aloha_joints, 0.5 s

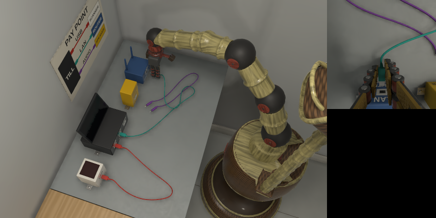R joints 10 25 11 82 0 61 -18, 672 -110 56, 1 0 -100, -14 99 0, 14. Torso joints 67. Camera 234 709 1408, 21 -42 -88, -90 -43 -1
[0.172, 0.433, 0.199, 1.434, 0.001, 1.061, -0.310, 0.10, 0.067]

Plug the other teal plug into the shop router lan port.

[0.161, 0.462, 0.190, 1.399, -0.008, 1.072, -0.286, 0.06, 0.067]
